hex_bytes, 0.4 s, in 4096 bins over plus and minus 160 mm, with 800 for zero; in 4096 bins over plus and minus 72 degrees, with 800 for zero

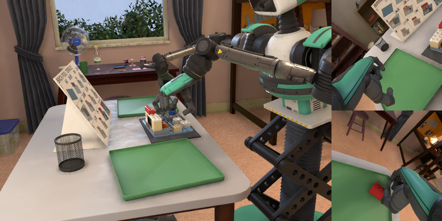R -27 421 1616, 1 100 0, 23 0 97, 3, tips 18 34 106, 18 60 108, 6 43 74, -10 40 66, -21 39 60. L 12 299 882, 0 100 0, 100 0 -5, 33, tips 15 -13 109, 15 -80 111, 6 -43 74, -10 -40 66, -21 -39 59. Base. Camera 459, -1 30 95, 100 4 0

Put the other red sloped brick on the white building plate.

80480481E801802807F7F800800800800800800800800800800800800800800800800800800800800800A59800800800800800800800800800800800800800800800800800800
